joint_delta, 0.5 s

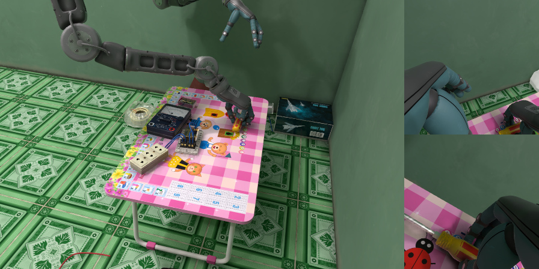R joints 15 14 -45 77 -3 -43 41, 527 -49 315, 7 7 -100, 98 19 8, 21, tips 15 29 124, 23 65 125, 5 65 125, -10 42 56. L joints -9 11 -16 126 14 -66 39, 450 87 531, 7 -52 -85, -99 -12 -1, 96, tips 15 12 123, 21 -106 124, 4 -106 125, -13 -107 122. Torso joints 23. Base. Camera 812 -887 924, -36 71 -61, 88 47 3

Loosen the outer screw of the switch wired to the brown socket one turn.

R503576509586573465474485t504535485i499482494m500483493r500499501 L499499499499499502500500 T501 B500500500
